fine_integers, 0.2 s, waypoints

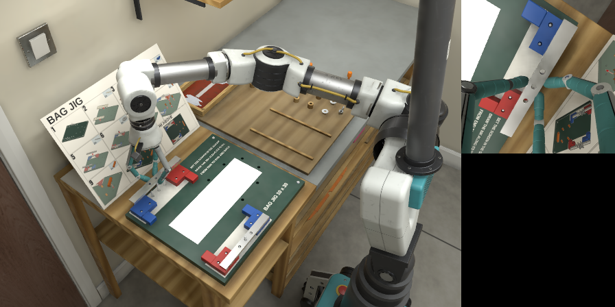R 649 164 78, 0 1 -100, 100 -9 0, 20, tips 0 -22 199, 14 7 199, -9 7 199. Base. Camera 56 705 1004, 36 -57 -73, -85 -53 -1
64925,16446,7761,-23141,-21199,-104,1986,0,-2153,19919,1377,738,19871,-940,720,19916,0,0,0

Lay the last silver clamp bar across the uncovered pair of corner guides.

64967,16359,7265,-23171,-21042,-262,501,0,-1396,19783,1399,429,19838,-678,169,19721,5,17,-1
